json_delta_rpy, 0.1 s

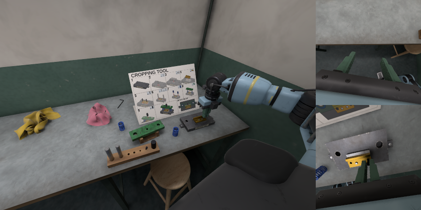R 453 -533 74, -1 0 -100, -22 -98 0, 9. L 461 329 146, 42 -20 -89, -44 -90 0, 68. Base. Head -32 39. Camera 176 -45 546, 66 -41 -63, -53 -85 0

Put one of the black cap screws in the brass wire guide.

{"right": {"position": {"x": 0.1, "y": 0.0, "z": -2.2}, "grip": 0.00}}
